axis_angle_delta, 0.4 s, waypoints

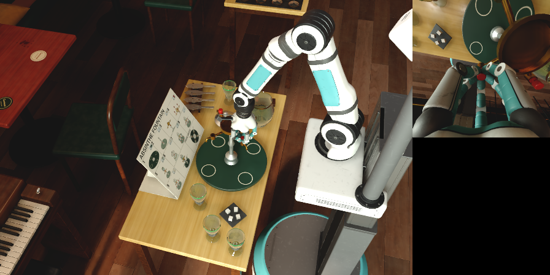R 410 -88 279, 0 0 -100, -67 -74 0, 13, tips 0 -14 146, 14 -5 146, 9 12 146, -8 11 146, -13 -5 146. Base. Camera 204 952 1609, 21 -59 -78, -96 -27 -5

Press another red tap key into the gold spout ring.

position: 0.0 0.0 0.0; rotation: -0.75 -0.13 0.64 0.1; gripper: 1.7; thumb: 0.0 -0.3 0.0; index: 0.3 -0.1 0.0; middle: 0.2 0.3 0.0; ring: -0.2 0.3 0.0; little: -0.3 -0.1 0.0
base: 0.0 0.0 0.0
